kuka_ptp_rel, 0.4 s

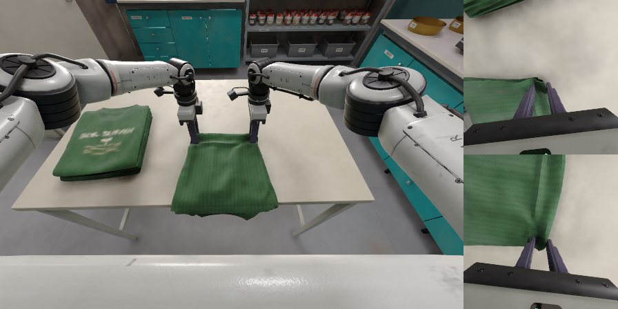R joints 85 1 -113 37 -72 76 -58, 589 -85 833, -7 0 -100, 100 2 -7, 30. L joints 89 11 -118 48 -68 72 -56, 585 143 834, -7 0 -100, 100 2 -7, 30. Torso joints 386. Base. Head 0 55. Camera 142 0 1345, 57 0 -82, 0 -100 0

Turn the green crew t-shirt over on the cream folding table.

R: PTP_REL {A1 4.96, A2 3.67, A3 0.53, A4 7.57, A5 -0.49, A6 0.54, A7 3.49}
R: GRIP(38.1)
L: PTP_REL {A1 4.85, A2 3.26, A3 0.48, A4 6.26, A5 -0.81, A6 0.55, A7 2.60}
L: GRIP(37.8)
